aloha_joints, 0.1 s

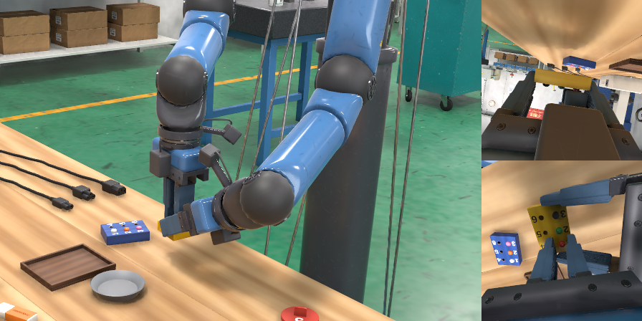R joints -48 38 48 0 -85 49, 460 201 83, 0 0 -100, 3 100 0, 19. L joints 27 11 67 53 -107 64, 440 205 70, -2 -87 -50, 100 -3 0, 74. Torso joints 770. Camera 1088 1144 579, -59 -74 -33, -79 61 5
[0.464, 0.190, 1.169, 0.927, -1.868, 1.125, 0.79, -0.831, 0.655, 0.835, 0.001, -1.490, 0.857, 0.20, 0.770]

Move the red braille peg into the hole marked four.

[0.464, 0.190, 1.169, 0.927, -1.869, 1.125, 0.66, -0.831, 0.660, 0.809, 0.001, -1.469, 0.857, 0.20, 0.770]
